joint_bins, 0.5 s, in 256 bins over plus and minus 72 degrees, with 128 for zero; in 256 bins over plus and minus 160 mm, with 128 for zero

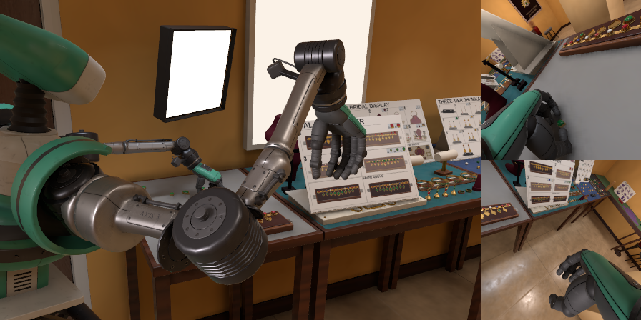R joints 126 85 -78 100 -88 102 -166, 420 -442 338, -19 0 -98, 98 0 -19, 36, tips 15 21 124, 21 72 125, 4 72 125, -12 73 122, -27 75 109. L joints 77 30 -69 46 102 -56 -53, 683 186 -3, 3 -6 -100, -56 82 -7, 13, tips 18 -27 106, 18 -67 108, 7 -43 74, -10 -40 66, -22 -39 59. Torso joints 221. Base. Camera -219 -862 600, 67 67 -31, 71 -70 2

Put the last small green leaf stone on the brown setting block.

128 128 128 128 128 128 128 96 128 128 128 128 128 128 128 128 128 128 128 128 128 128 128 128 128 128 128 128 128 128 12 128 124 128 129 134 128 128 128 128 128 128 128 128 128 128 128 128 128 128
